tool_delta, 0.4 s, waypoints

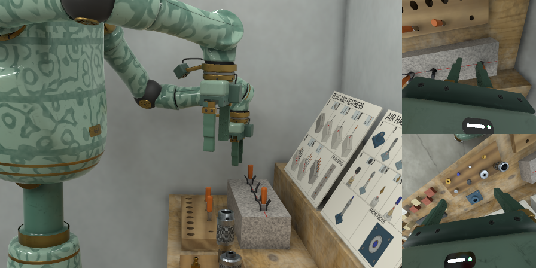R 37 204 1094, 0 100 0, 26 0 97, 110. L 121 374 1669, 1 100 1, 34 -1 94, 33. Base. Camera 548, 0 17 98, 100 -3 0

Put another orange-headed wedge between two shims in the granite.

R500500500500500500500 L558403546501500501500 B500500500
